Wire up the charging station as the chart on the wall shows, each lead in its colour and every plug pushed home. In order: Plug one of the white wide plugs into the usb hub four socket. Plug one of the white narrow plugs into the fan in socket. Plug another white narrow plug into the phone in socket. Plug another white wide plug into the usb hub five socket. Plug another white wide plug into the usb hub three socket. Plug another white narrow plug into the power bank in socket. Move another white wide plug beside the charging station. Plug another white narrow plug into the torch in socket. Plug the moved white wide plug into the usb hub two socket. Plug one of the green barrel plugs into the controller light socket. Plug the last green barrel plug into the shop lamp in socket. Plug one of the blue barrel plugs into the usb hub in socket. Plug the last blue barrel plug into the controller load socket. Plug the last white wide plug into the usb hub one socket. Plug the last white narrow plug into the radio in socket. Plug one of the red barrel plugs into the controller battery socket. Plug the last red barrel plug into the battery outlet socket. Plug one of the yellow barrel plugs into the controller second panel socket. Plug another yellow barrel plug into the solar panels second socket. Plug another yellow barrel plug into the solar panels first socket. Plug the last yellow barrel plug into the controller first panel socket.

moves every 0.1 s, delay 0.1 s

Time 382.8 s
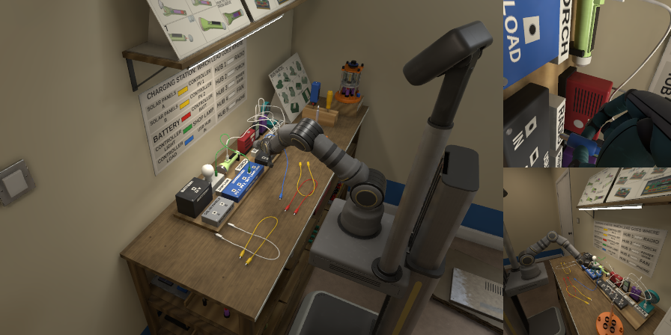C536 R514718594536559572411498546002t515528590i517547592m505538552e543639493

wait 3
R501505499503500500500
R501510498506500500500
R502515497507500500500
R502516498507500500500
R502514499
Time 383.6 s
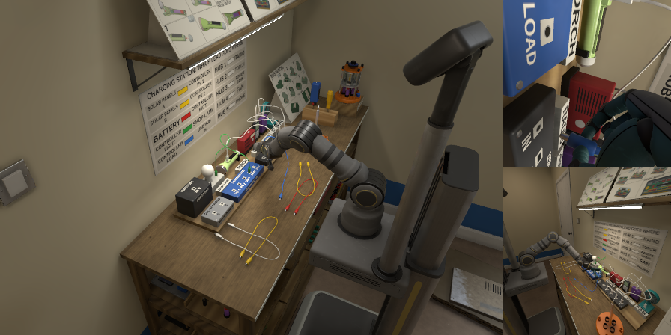C536 R514721593536556575411496546002t515528590i517547592m505538552e541641493

R501510500
R500506501
hold
hold
hold
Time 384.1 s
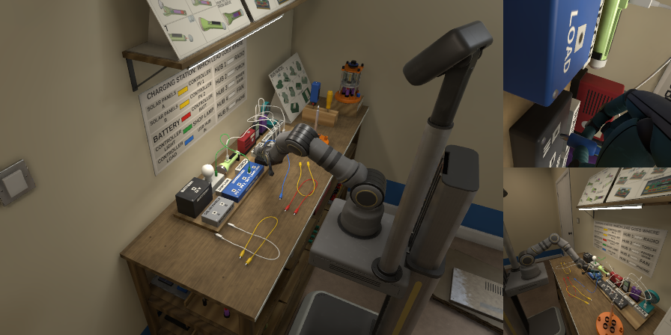C536 R515725593536553577411494546002t515528590i517547592m505538552e540645493

hold
R500500501
R500501502
R500502503
R500503504
R499502504
R499502503
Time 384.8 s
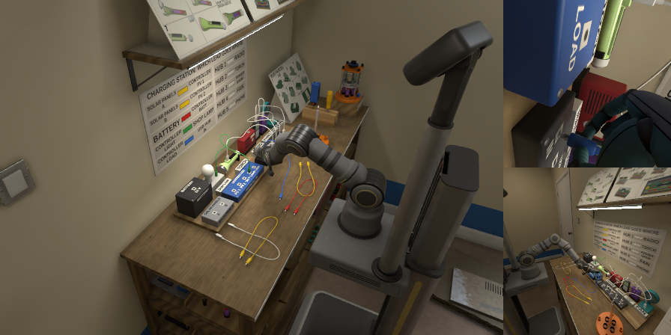C536 R515726594536553577411494546002t515528590i517547592m505538552e540645494

R499502502
R500503500
R500503499
R500503499i501488493m500500501
Rt502515492i502486490
